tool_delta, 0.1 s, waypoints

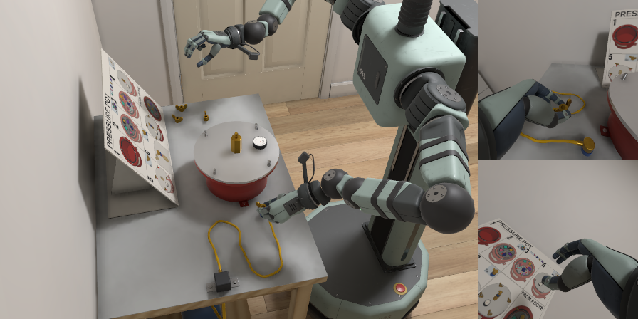R -130 845 1201, -69 57 -44, -56 -81 -16, 35, tips 13 15 105, 20 63 105, 5 63 106, -8 34 55. L 59 993 777, -51 70 49, 69 -1 73, 4, tips 13 -27 104, 13 -50 106, 5 -37 55, -8 -34 49. Base. Camera 1101, 0 73 69, 100 0 0

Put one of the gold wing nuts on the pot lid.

R500500499501500500501t500499500i500500500r500500500 L546498516501500499496t501486495i502515494m500500498r500499498 B500500500
